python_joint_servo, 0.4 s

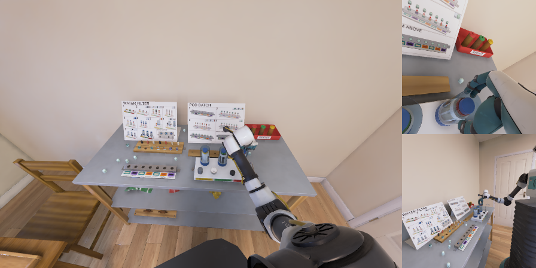R joints 17 25 96 -8 -94 58, 468 -460 148, 0 0 -100, 45 -89 0, 48, tips 11 15 124, 25 78 125, 7 79 126, -10 43 56, -22 42 51. Torso joints 461. Base. Head -22 40. Camera 70 -38 723, 71 -29 -64, -38 -93 0
arm.servo_j([0.295, 0.429, 1.675, -0.139, -1.648, 1.011])
arm.gripper.move(0.048)
arm.move_thumb(0.011, 0.015, 0.124)
arm.move_index(0.025, 0.078, 0.125)
arm.move_middle(0.007, 0.079, 0.126)
arm.move_ring(-0.010, 0.043, 0.056)
arm.move_little(-0.022, 0.042, 0.051)
torso.move(0.461)
base.move(0.000, 0.000, 0.000)
head.move(-0.386, 0.698)

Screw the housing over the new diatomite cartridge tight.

arm.servo_j([0.435, 0.324, 1.490, -0.355, -1.824, 1.305])
arm.gripper.move(0.033)
arm.move_thumb(0.023, 0.051, 0.114)
arm.move_index(0.022, 0.058, 0.121)
arm.move_middle(0.006, 0.058, 0.119)
arm.move_ring(-0.010, 0.044, 0.055)
arm.move_little(-0.021, 0.041, 0.051)
head.move(-0.387, 0.698)
